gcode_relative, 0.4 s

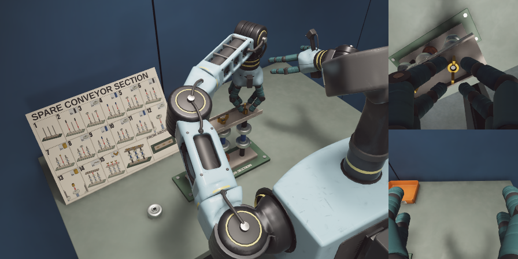R 585 -271 284, 90 8 -44, 9 -100 -1, 112, tips 19 -66 131, 19 66 131, -19 66 131, -19 -66 131. L 499 -56 247, 0 0 -100, -43 -90 0, 15, tips 19 16 131, 19 -15 131, -19 -16 131, -19 15 131. Base. Camera -214 439 941, 67 -30 -68, -44 -90 -4

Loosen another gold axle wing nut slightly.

T2 G91 G1 X-2.2 Y25.2 Z8.8 A0.0 B0.0 C-19.4 S15.6
T2 M100 (index) 0.0 -1.1 -0.2
